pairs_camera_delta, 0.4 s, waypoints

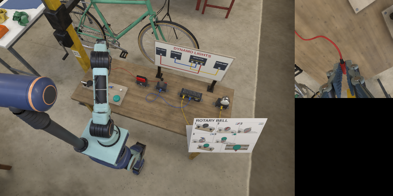R -352 -279 1398, -17 30 94, -62 71 -34, 10. Base. Camera 2066, -4 -47 -88

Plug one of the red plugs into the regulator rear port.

position x=+89 y=+52 z=-101 rotation rx=-0.8 ry=+9.4 rz=+16.1 grip=-10 | base forward=+0 left=+0 turn_left=+0.0
